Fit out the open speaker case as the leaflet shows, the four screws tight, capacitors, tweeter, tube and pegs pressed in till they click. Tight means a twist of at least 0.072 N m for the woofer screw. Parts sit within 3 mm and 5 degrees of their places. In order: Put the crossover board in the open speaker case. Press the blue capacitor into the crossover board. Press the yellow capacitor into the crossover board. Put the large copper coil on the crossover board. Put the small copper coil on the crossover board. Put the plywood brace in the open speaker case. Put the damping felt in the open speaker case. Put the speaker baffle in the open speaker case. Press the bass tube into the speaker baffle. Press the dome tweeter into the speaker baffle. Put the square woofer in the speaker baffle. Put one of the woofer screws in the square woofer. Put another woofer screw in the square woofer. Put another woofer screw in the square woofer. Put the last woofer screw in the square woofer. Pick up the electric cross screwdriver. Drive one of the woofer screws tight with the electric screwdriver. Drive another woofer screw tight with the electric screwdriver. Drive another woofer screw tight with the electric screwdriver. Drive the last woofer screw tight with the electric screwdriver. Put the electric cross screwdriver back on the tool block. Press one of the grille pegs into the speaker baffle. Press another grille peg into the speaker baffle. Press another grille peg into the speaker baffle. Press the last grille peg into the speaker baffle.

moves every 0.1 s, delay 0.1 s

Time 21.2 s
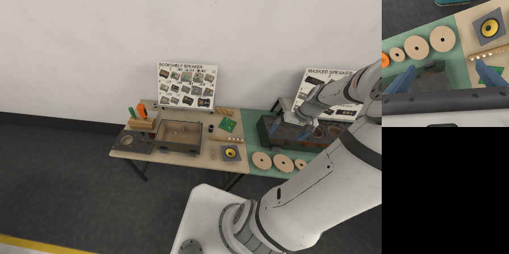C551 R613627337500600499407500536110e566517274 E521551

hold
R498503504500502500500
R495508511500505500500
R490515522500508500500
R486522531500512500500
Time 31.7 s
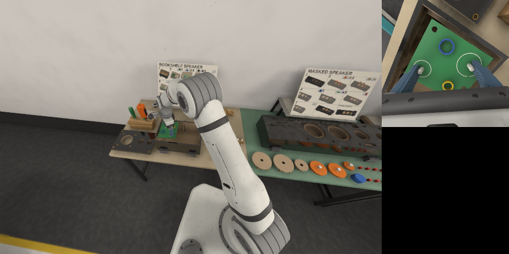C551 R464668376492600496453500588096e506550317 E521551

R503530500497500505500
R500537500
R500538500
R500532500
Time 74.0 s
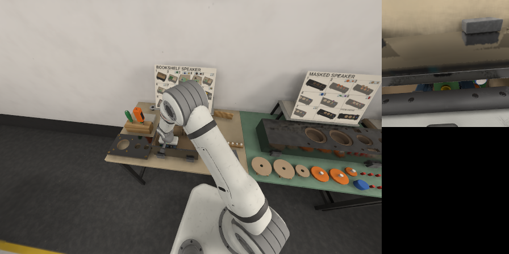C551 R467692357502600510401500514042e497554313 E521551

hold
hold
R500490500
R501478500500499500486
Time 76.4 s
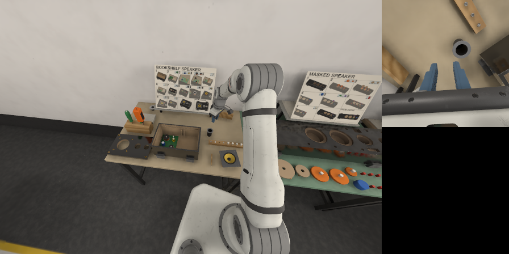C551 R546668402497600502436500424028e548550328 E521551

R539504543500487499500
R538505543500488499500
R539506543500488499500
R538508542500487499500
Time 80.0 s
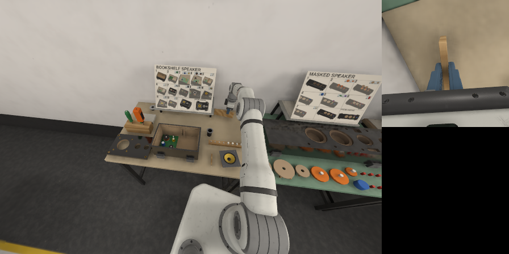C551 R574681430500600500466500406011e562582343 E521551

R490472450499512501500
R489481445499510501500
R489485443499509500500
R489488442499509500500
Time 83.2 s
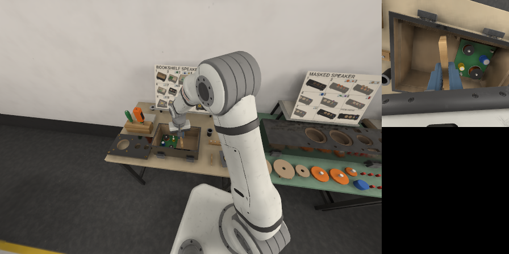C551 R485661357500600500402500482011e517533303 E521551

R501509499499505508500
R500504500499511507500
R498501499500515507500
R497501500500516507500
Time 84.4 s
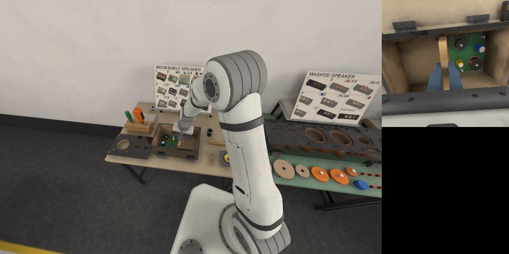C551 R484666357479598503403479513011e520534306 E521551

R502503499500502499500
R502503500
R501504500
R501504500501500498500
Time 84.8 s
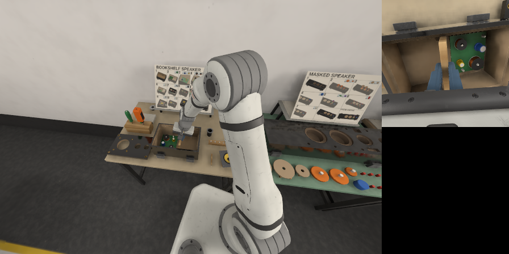C551 R484666357479598502403479515011e520534306 E521551

R501504500501498497500
R501504500501496496500
R500505500500496495500
R498504499500498493500
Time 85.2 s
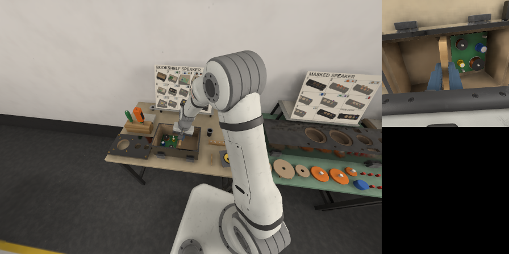C551 R485667357482598502403482513011e519534306 E520551

R496503499499499490500
R495504500498500488500
R495505501498501490500
R497506501500500494500
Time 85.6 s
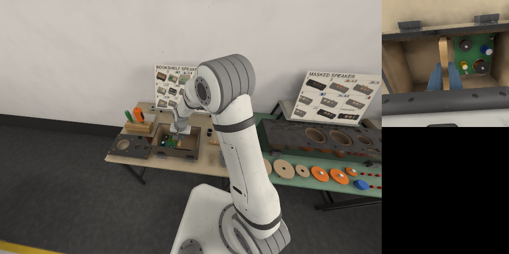C551 R483668357496600500401496513011e514537307 E520551

hold
R499501500500500500500
hold
R500500500500500500500
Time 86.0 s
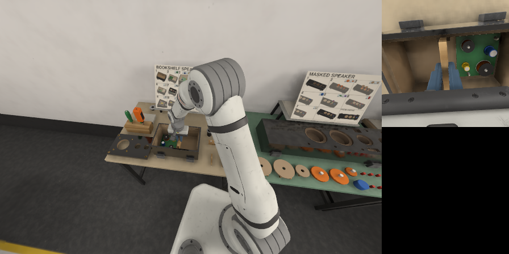C551 R482670357500600500401500514011e513538307 E521551

hold
hold
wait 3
R499500499
hold
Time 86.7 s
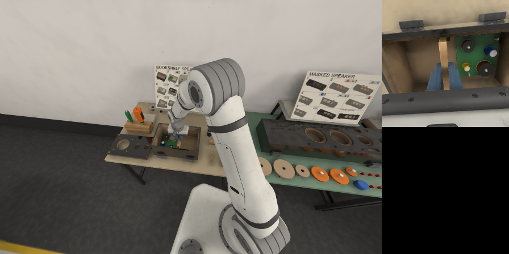C551 R482670357500600500401500514011e513538307 E521551

hold
hold
R499509500
R499519500
R499527500
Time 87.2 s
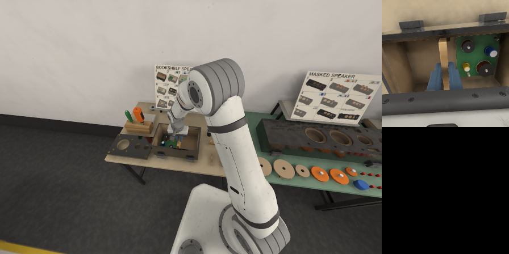C551 R482672357500600500401500514011e511540309 E520551

R499527500
R499523500
R499518501
R500510500
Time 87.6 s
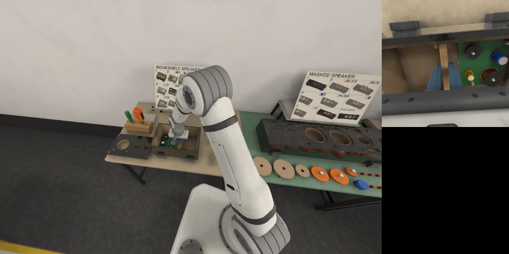C551 R482682357500600500401500514011e508546314 E521551

hold
hold
R499502500
R499501500500500500513
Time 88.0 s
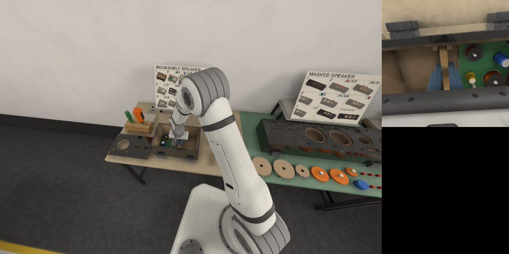C551 R482683357500600500401500514011e508546314 E521551

hold
hold
hold
hold
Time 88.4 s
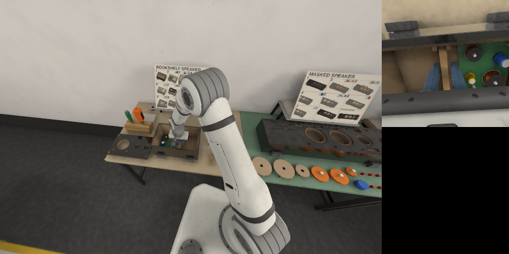C551 R482683357500600500401500514024e508546314 E521551

hold
hold
hold
R501489500
R501478500
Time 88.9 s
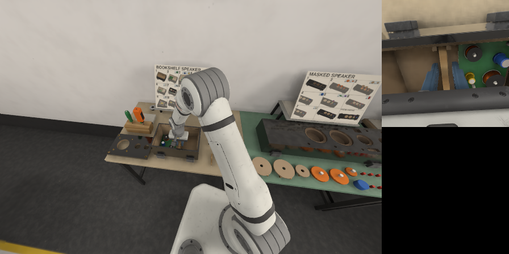C551 R482682357500600500401500514024e509545313 E520551

R500463500
R500457499
R500460500
R501470499
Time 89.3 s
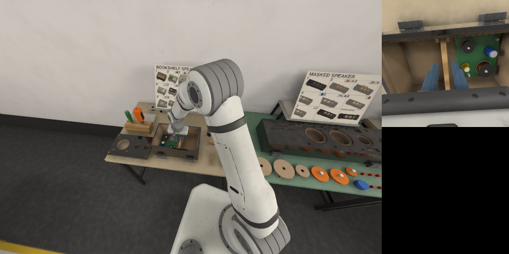C551 R482667357500600501401500514024e513536306 E521551

R500484500
R500494500
hold
hold
B498500502
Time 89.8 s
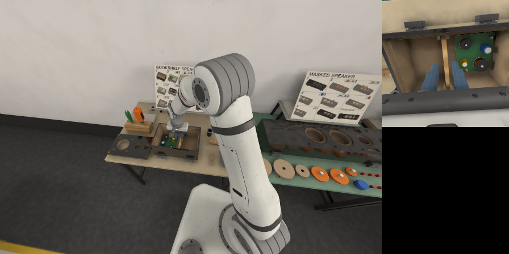C551 R482663357500600500401500514024e515534304 E521551

B492500506
B484500514
B475499525
R498499498 B467499536
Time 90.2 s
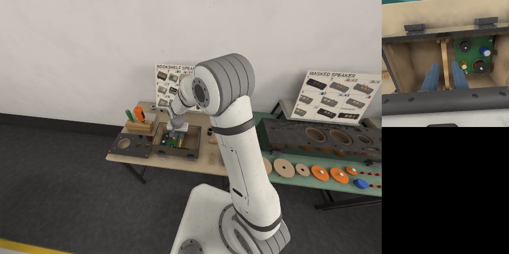C551 R482663357500600500401500514024e513534302 E520551

B459499544
B453499552
B447499559
B444498566
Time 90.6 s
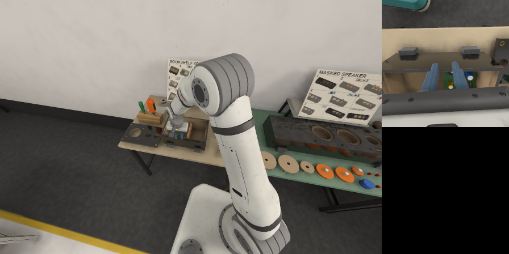C551 R482663357500600500401500514024e513534300 E520551

R499500499 B442498573
B441497578
B441496579
B443495580
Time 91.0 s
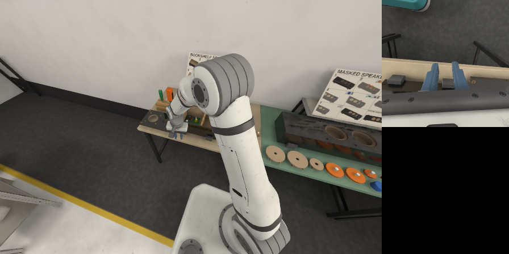C551 R482663357500600500401500514024e512534300 E521551

B447495577
B451494572
B457494564
B465494555
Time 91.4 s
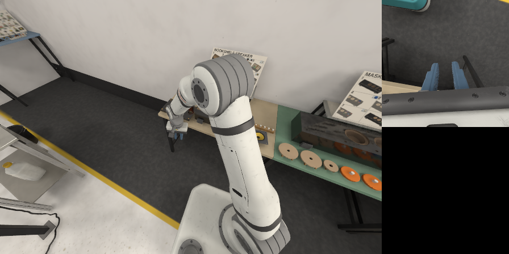C551 R482663357500600500401500514024e512534302 E521551

R500501502 B472493541
R502500501 B479493528
B488493514
R502501502 B497493507
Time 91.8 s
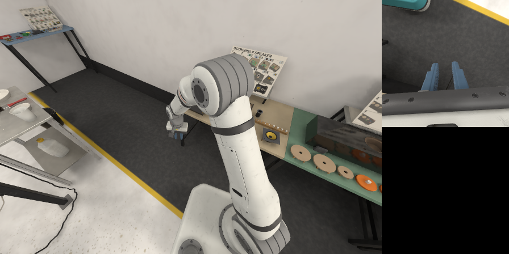C551 R482662358500600501401500514024e515534305 E521551

R502501503 B504492506
B509493511
B515493517
B521493525
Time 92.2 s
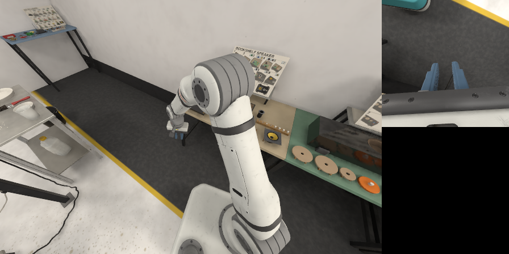C551 R482663357500600500401500514024e515534305 E521551

R500500500 B527494535
B532495546
B537496558
R499500500 B542498566
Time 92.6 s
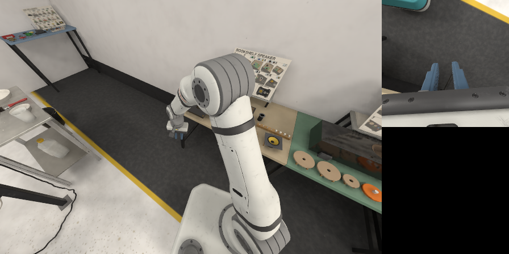C551 R482662357500600500401500514024e515534304 E521551

B547500572
B551502575
B554503577
B555504576
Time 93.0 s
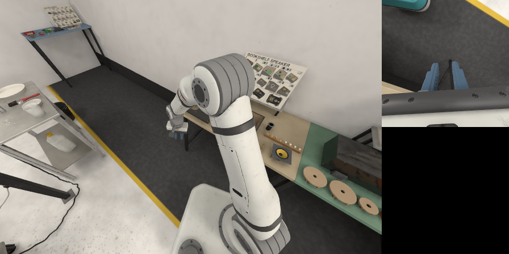C551 R482663357500600500401500514024e514534303 E521551

B556507575
R499500500 B559509572
B559510569
B559511563
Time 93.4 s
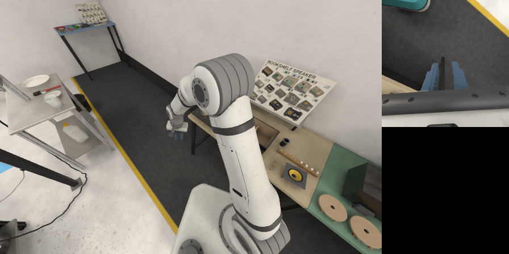C551 R482663357500600500401500514024e514534306 E521551

B557512558
B556514547
B552514537
R501500500 B548513531
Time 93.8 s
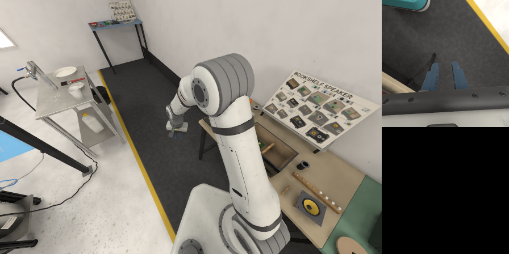C551 R482663357500600500401500514024e514534305 E521551

B544515524
B541516519
B537516517
R501499499 B533516514
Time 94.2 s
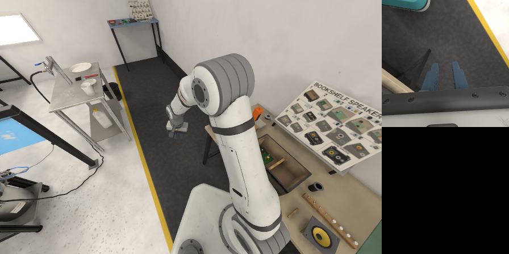C551 R482663357500600500401500514024e515534305 E521551

R501500500 B528516510
B522517505
R500500500 B516517499
B509517493
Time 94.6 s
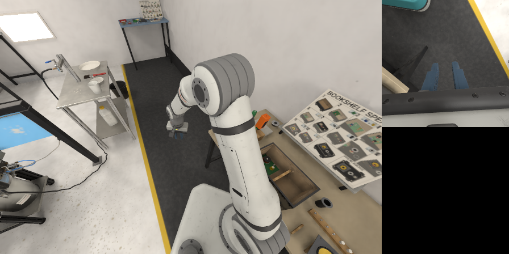C551 R482663357500600500401500514024e514534304 E520551

hold
hold
hold
hold
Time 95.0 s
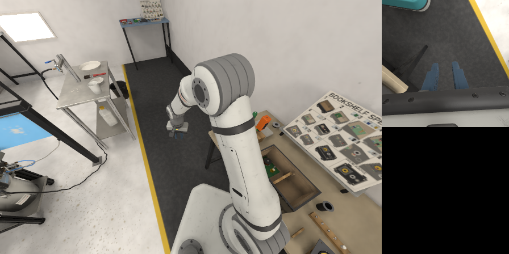C551 R482663357500600500401500514024e515534304 E521551

hold
hold
hold
hold
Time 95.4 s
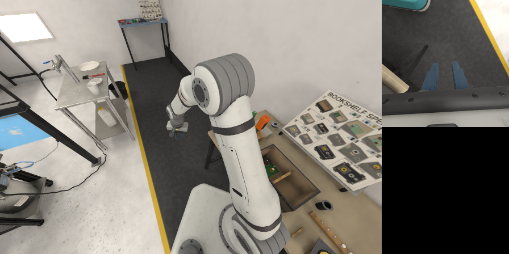C551 R482663357500600500401500514024e515534304 E521551

B500500500 E497500
E482500
E454500
E420500
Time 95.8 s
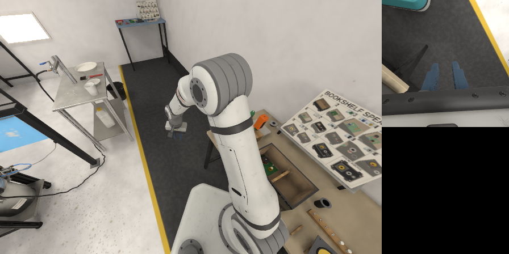C551 R475663356500600500400500508024e510534304 E517551

E387499
E362499
E348499
E348500
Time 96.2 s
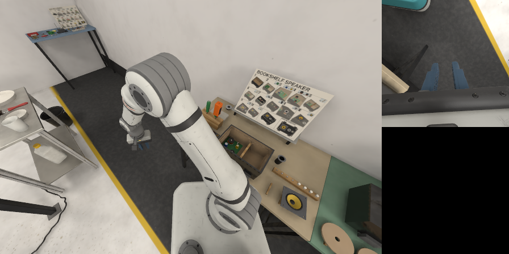C551 R418663329500600500409500459024e474534300 E489551

E361500
E387500
E422499
hold
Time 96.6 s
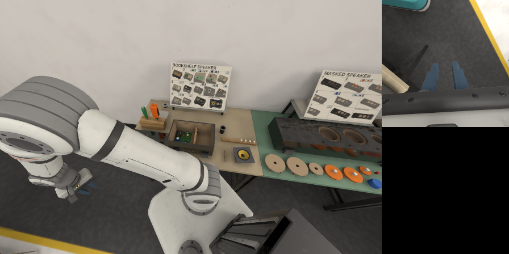C551 R380663276500600500440500420024e443534278 E459551

hold
hold
hold
hold
hold
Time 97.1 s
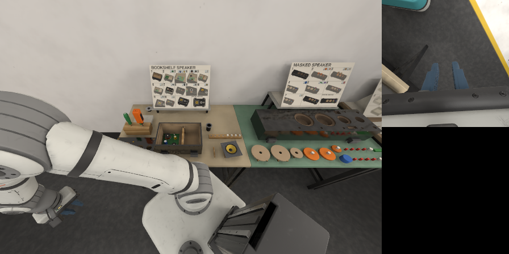C551 R377663268500600500446500416024e440534274 E455551

hold
R498498510500503500540
R496496522500507500540
R493494538500513500540
R490492548500516500540
R489491555500518500540
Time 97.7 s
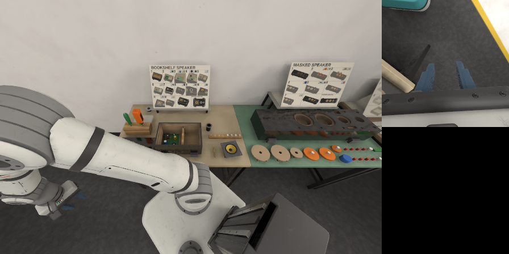C551 R375661281500600500434500425053e439534281 E455551

R489491557500519500540
R488491558500520500540
R488491558500520500535
R489491558501520500500
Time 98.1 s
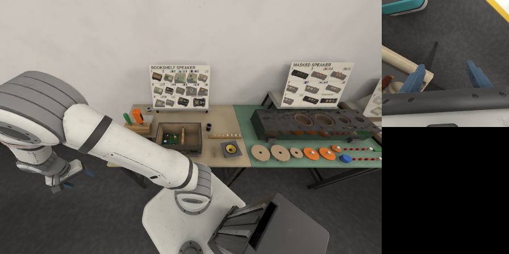C551 R371658301500600499418500443084e439536292 E455551

R489491558501519500500
R489490557501519500500
R489490558500519500500
R492490558500520500500
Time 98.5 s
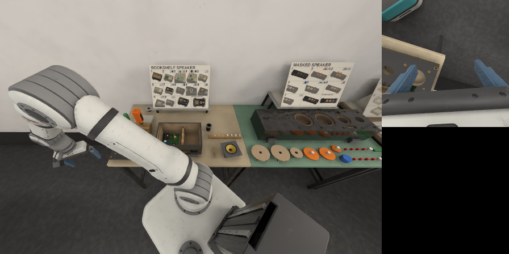C551 R366654324500600500406500467106e437539303 E455551

R495490558500520500500
R499491558501520500500
R503491558501520501500
R508490557500521501500
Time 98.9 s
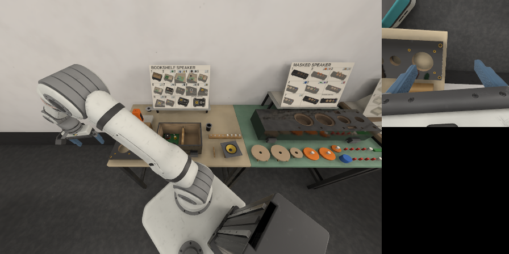C551 R364650347500600500400500494106e437544314 E455551

R513489556500521500500
R518490555500520500500
R522491555501519500500
R525490554501520500500
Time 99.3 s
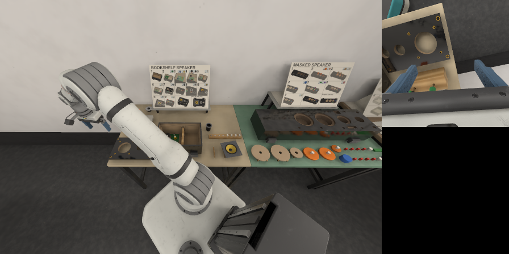C551 R370646370500600499403500523106e441547325 E455551

R527491552500520500500
R528491551500519500500
R529491551500519500500
R529490551501519500500
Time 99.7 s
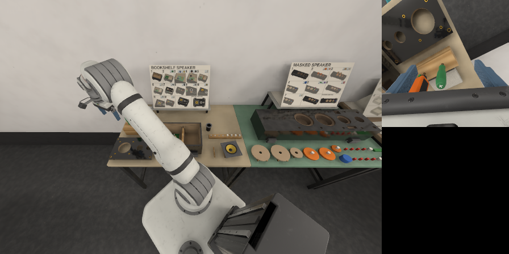C551 R382642394500600500414500551106e446549335 E455551

R529491551501520500500
R527494550500520500500
R526498548500520500500
R523507542500520500500
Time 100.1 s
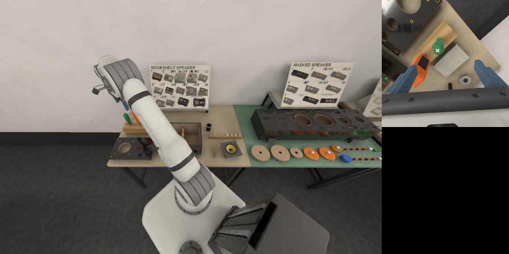C551 R392640411500600499429500571106e451555345 E455551

R520513536501520500500
R516522530500520500500
R513529525500520500500
R510539518500520500500
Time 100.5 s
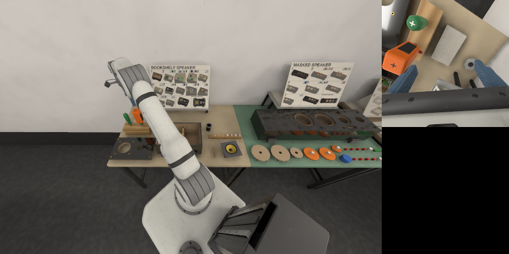C551 R400646426500600499452500588106e452564354 E455551

R507545512501520500500
R504552506501520500500
R501556503500520500500
R500558501500519500500
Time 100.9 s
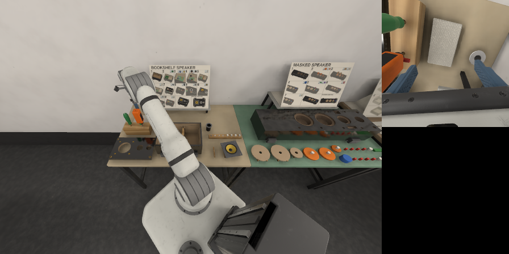C551 R402665430500600500478500598106e451575358 E455551

R500554500500518500500
R500544500501513500500
R500531500501508501500
R499516500
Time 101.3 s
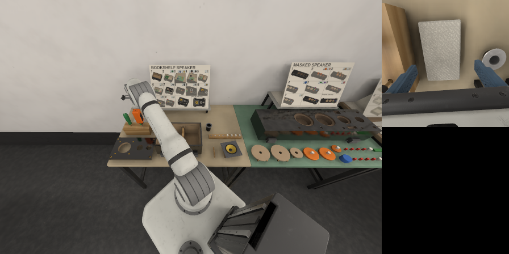C551 R402685430500600500500500600106e449585361 E455551

R500505500500501500500
hold
hold
hold
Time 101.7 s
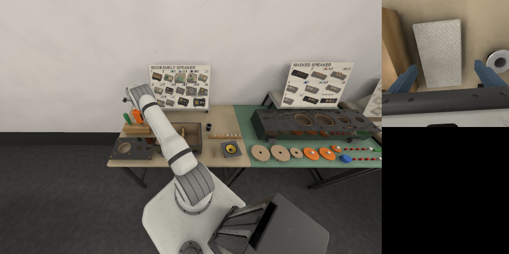C551 R402688430500600500502500600106e449586361 E455551

R498504497
R496509495
R495515494500499500500
R496517495
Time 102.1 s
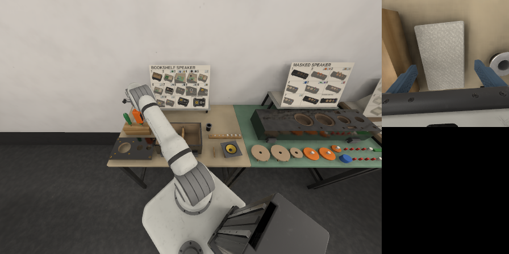C551 R401691428500600500501500600106e448588361 E455551

R497516497
R499512498
R500506500
hold
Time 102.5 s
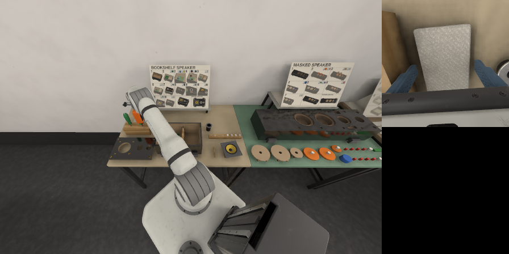C551 R400696427500600500501500600106e447591361 E455551

hold
R500499500500500500460
R500499500500500500460
R500500500500500500460
R500500500500500500460
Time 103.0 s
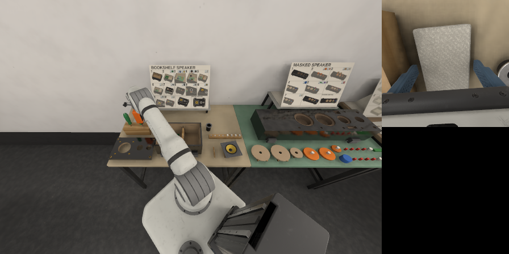C551 R400696428500600500501500600093e447591362 E455551

R500500500500500500460
R500500500500500500490
R500500499500500500490
R500500499500500500490
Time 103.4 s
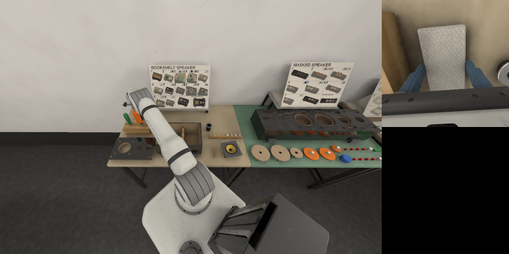C551 R400696428500600500501500600076e447591361 E455551

R500500500500500500490
R500500500500500500490
R500500500500500500490
R500500500500500500490
